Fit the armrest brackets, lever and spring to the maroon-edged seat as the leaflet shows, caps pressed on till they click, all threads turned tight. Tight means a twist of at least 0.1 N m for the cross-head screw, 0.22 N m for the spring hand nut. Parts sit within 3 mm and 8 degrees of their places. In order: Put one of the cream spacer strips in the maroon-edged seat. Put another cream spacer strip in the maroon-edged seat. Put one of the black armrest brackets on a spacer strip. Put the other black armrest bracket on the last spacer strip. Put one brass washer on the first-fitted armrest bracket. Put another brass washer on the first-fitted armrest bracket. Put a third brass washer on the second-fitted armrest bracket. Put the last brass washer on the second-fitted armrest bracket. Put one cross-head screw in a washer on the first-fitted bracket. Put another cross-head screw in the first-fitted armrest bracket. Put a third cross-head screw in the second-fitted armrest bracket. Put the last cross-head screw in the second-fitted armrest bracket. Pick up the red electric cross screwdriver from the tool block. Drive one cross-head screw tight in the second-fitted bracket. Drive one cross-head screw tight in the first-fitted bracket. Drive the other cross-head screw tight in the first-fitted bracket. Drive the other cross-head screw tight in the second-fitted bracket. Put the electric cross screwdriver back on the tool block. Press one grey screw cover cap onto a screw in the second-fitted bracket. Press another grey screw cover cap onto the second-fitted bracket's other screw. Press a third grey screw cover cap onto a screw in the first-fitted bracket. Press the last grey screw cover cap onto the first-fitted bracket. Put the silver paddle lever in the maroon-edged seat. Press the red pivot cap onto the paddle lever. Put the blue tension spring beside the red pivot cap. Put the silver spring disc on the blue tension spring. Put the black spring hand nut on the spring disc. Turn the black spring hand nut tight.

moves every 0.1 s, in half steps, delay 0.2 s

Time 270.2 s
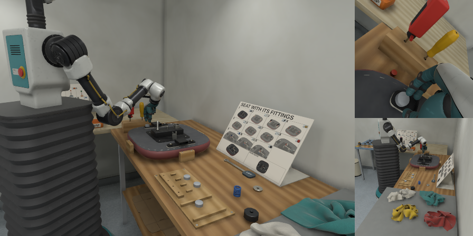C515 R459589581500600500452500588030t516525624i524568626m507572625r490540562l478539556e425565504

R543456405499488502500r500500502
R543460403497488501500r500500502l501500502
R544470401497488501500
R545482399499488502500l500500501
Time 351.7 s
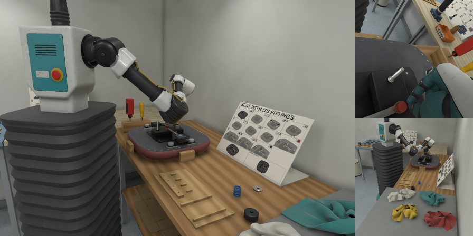C515 R487584557500600500405500532000t512547622i517553624m506545563r490543556l478541551e497549477

hold
Rt507526486i505473484m500500499r499500499l500501499
Rt506518491i503482492m500501498r499500498
Rt505514493i503486494m500499500
Rt503494501i502507503m499496516r500500499
Rt499469505i502533504m498513549r500500503l500499501
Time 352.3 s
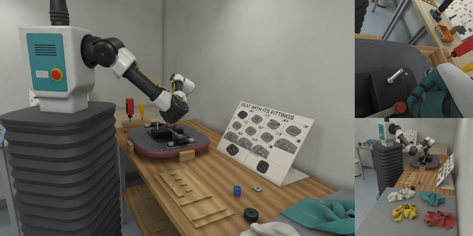C515 R487584557500600500405500532000t513546622i518554625m506545562r489543555l478542550e497549477

Rt497449503i503551499m499545559r501498508l501498505
Rt501453500m501557542r500498509
Rt503469496m502542514l501498506
Ri501507498m501520501r500499503
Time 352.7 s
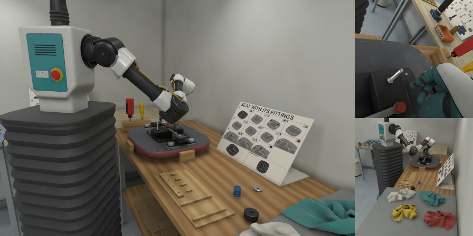C515 R487584557500600500405500532075t512501626i523600626m505582624r490541562l478540554e497549477

Rt501494498m500512499r500500502l500499504
Rr500500501l500500502
Rr500500501
Ri500501500
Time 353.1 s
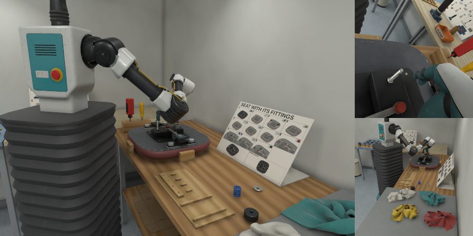C515 R487584557500600500405500532096t515487623i524605624m506605625r490541566l478539559e497549477

Rt500501500
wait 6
R512496496500502500500t500515502i500488501m500491500
R534498489500506500500t500519502i500485501m500487500
R567500479500510500500i500487500m500487500
R590500473500512500500t500512500i500488500m500488500
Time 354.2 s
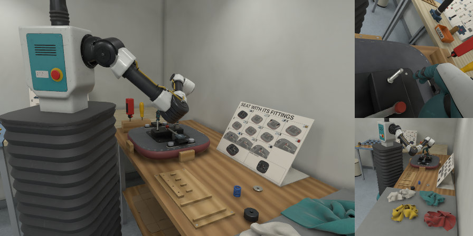C515 R489584557500600500405500532088t515496624i524598625m506601625r490540566l478539559e499546475

R605502468500514500500t500513500i500487500m500488500
R608506467502514501500t500507500i500487500m500488500
R603518467500514500500t500504500i500495500m500488500
R593530472500514500500t500502500i500495500m500495500
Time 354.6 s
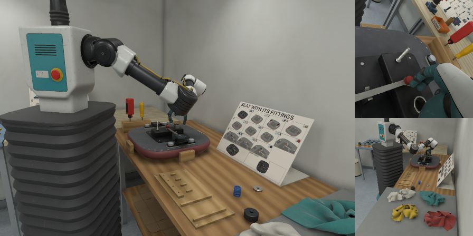C515 R508585551500600500409500541054t515514625i524581625m506584625r490540566l478539559e508534469

R569532478501510498500t500503500i500497500m500496500
R546522485501506498500t500503500
R520510492t501505500i500498500m500497500r500500499
R505500498t501500500i500499500m501500500r500499500
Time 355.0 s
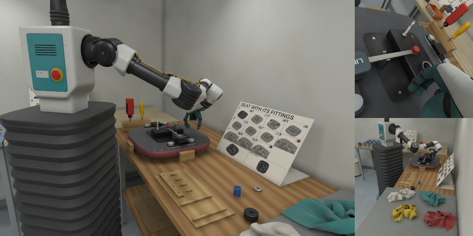C515 R526591546500600500412499548043t515517625i524574625m506576625r490540566l478539559e508532470

Rt500501500i500501500m501500500r500499500
Ri500501500
hold
Rm499500500r500501500 B498499499
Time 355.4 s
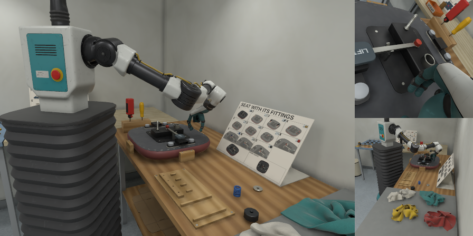C515 R528592545500600500413500549040t515519625i524574625m507574625r490540566l478539559e508533470

B494497496
R497496497 B487494491
B480491486
B473488481
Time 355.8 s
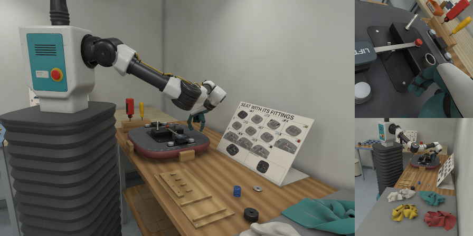C515 R529592543500600500413500549040t515520625i524574625m506575625r490540566l478539559e509533466

B467485478
B463483475
B459481472
B457481470
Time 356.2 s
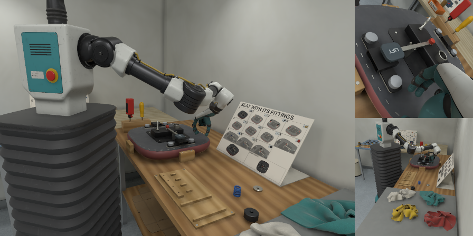C515 R536592521500600500416500554040t515520625i524574625m506575625r490540566l478539560e512532443

B456481470
B457481470
B458481471
B460482472
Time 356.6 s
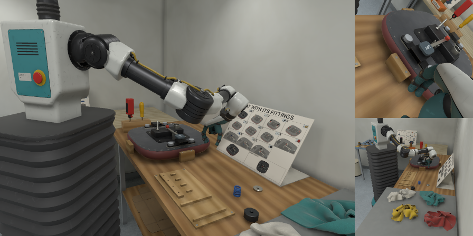C515 R544592487500600500421500562040t515520625i524574625m506575625r490540566l478539560e513533412

B464483475
B468485478
B475489483
B481492487
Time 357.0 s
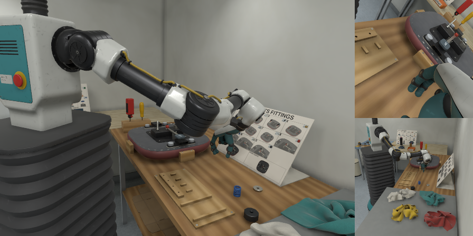C515 R548591457500600501427500568040t515520625i524574625m506575625r490540566l478539560e512533386

B487494491
hold
hold
hold
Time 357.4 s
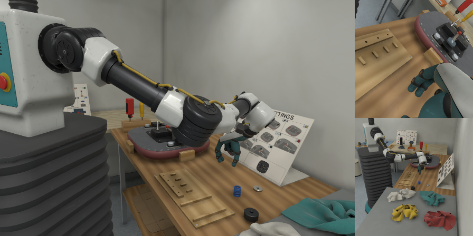C515 R549591443500600501429500570040t515520625i524574625m506575625r490540566l478539560e511533376

hold
hold
hold
hold
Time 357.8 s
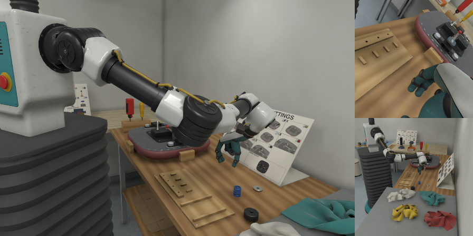C515 R550592444500600500429500570040t515520625i524574625m506575625r490540566l478539560e511533376

hold
hold
R506506494500502500500
R520516486500504500500
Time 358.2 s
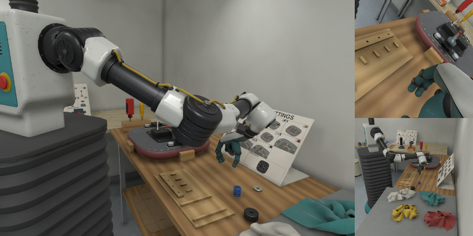C515 R550592444500600500429500570040t515520625i524574625m506575625r490540566l478539560e511533376

R540532476500506500500
R551542470500508500500
R544540471498508499500
R530526481
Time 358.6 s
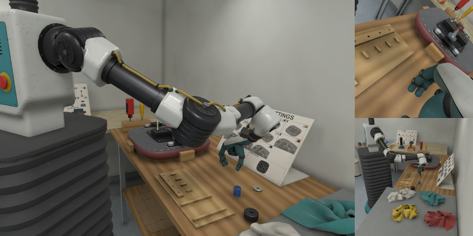C515 R556597440500600500431499573040t515520625i524574625m506575625r490540566l478539560e510536382

R512510491
R501500496
hold
hold
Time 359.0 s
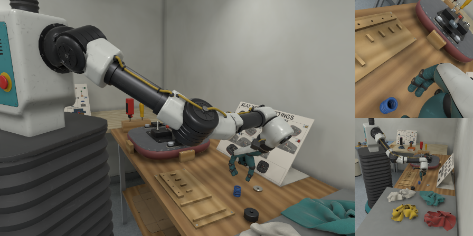C515 R561602437500600500433500575040t515520625i524574625m506575625r490540566l478539560e510537387

hold
hold
R488506493
R478518486
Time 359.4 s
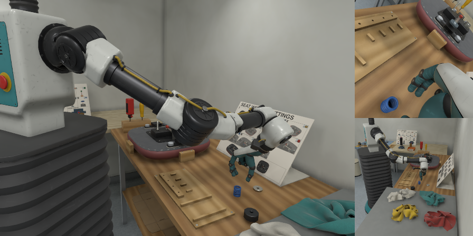C515 R561602437500600500433500574040t515520625i524574625m506575625r490540566l478539560e510537387

R478534484
R483542488
R489542494
R494532500
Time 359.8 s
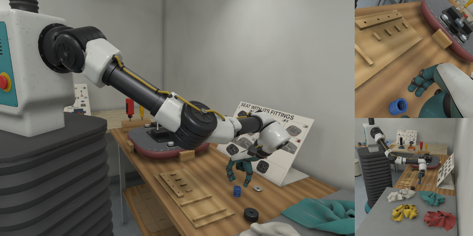C515 R558609434500600500433500575040t515520625i524574625m506575625r490540566l478539560e509539384

R496516501
hold
R496496499
hold
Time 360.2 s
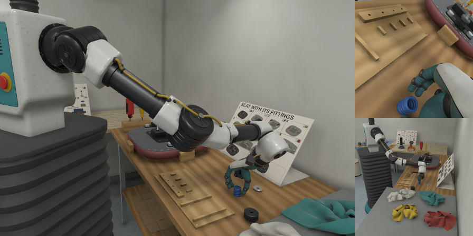C515 R558614434500600500433500574040t515520625i524574625m506575625r490540566l478539560e508541387

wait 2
Rt500506500i500494500m500494500
Rt500513500i500488500m500488500
Rt500511500i500488500m500488500
Rt500504499i500499500m500499500
Rt501510497i499497498m500498498r500500498l501500498
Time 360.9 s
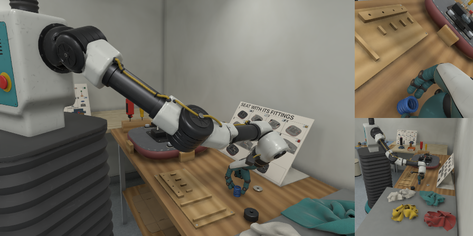C515 R558613434500600500433500574023t515528625i524566626m506566625r490540566l478539560e508541387

Rt502516494i498494497m500495497r500500497
R498494499i499491497m500493497r500500497l501501497
R498482499t501514496r500500497
R494468504t500508499i499493499m500495499r500500497l501500498
